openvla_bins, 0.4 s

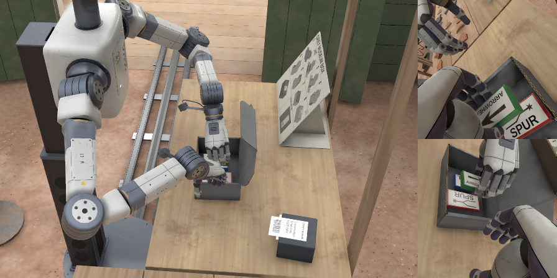R -11 150 1619, 0 76 65, 53 -55 65, 55, tips 15 11 124, 21 82 126, 4 82 125, -13 82 122, -27 84 109. L 23 66 1771, 17 75 64, 4 -66 75, 41, tips 15 -17 124, 21 -73 125, 4 -73 125, -12 -71 121, -28 -69 109. Base. Camera 2134, 0 -75 -66

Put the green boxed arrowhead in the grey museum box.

128 128 128 128 128 128 147 128 128 128 128 128 128 128 128 128 128 128 128 128 128 128 128 163 160 128 128 128 69 128 128 128 128 128 128 128 128 128 128 128 128 128 128 128 128 128 128
